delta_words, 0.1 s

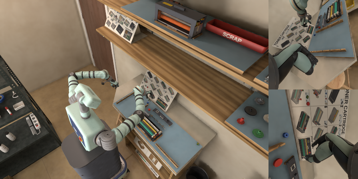R 128 1287 1035, 46 82 -34, 59 0 81, 21, tips 13 16 104, 13 63 105, 5 37 62. L -227 1268 1168, 1 100 0, -99 1 11, 0, tips 18 -37 68, 15 -39 104, 5 -36 63. Base. Camera 1418, -2 74 67, 100 3 0

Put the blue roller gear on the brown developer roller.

R left 2 away 2 tipaway 0 close 1t500501500i500499500m500500499 L left 2 down 1 away 2 tipaway 0t501500501i500499501m500500500 B499538500
